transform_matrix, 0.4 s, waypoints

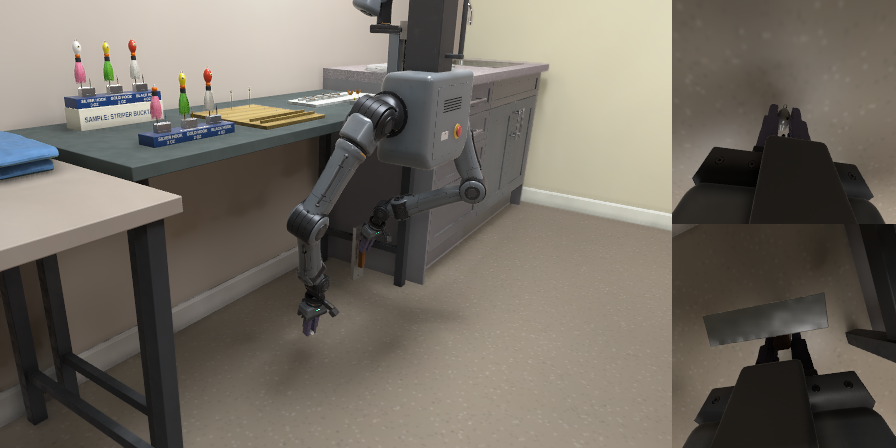R 340 -268 221, 41 -7 -91, -17 -99 0, 22. L 270 206 83, 17 -4 -98, -24 -97 0, 18. Base. Camera -704 1530 1099, 52 -78 -35, -83 -56 3
right matrix: 0.896 -0.167 0.412 0.340 -0.151 -0.986 -0.072 -0.268 0.418 0.002 -0.908 0.221; gripper: 0.022
left matrix: 0.957 -0.236 0.171 0.270 -0.232 -0.972 -0.042 0.206 0.176 0.000 -0.984 0.083; gripper: 0.018
base: 0.000 0.000 0.000

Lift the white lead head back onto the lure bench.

right matrix: 0.892 -0.167 0.420 0.343 -0.150 -0.986 -0.074 -0.269 0.427 0.002 -0.904 0.223; gripper: 0.000
left matrix: 0.956 -0.237 0.173 0.266 -0.233 -0.972 -0.043 0.205 0.179 0.001 -0.984 0.087; gripper: 0.000
base: 0.000 0.001 0.000
